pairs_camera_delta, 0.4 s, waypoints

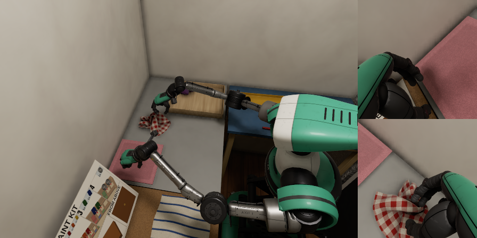R -97 -39 1276, 2 68 73, -99 -7 9, 30, tips 15 26 123, 23 71 125, 6 71 124, -10 40 65, -22 39 58. L -213 215 1069, 1 68 74, 94 25 -24, 40, tips 15 -20 124, 24 -75 125, 6 -75 125, -10 -40 66, -21 -39 59. Base. Camera 1861, 0 -68 -73

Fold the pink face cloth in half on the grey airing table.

R: position x=-76 y=+105 z=-66 rotation rx=-0.4 ry=-3.8 rz=-3.6 grip=+11 thumb thumb_x=+0 thumb_y=-7 thumb_z=+1 index index_x=+0 index_y=+4 index_z=+0 middle middle_x=+0 middle_y=+4 middle_z=+0 ring ring_x=+0 ring_y=+0 ring_z=+2 little little_x=+0 little_y=-1 little_z=+1 | L: position x=+0 y=+2 z=+3 rotation rx=+0.0 ry=+0.0 rz=+0.0 grip=+1 thumb thumb_x=+0 thumb_y=+0 thumb_z=+0 ring ring_x=+0 ring_y=+0 ring_z=+1 little little_x=+0 little_y=+0 little_z=+0 | base forward=+0 left=+0 turn_left=+0.0
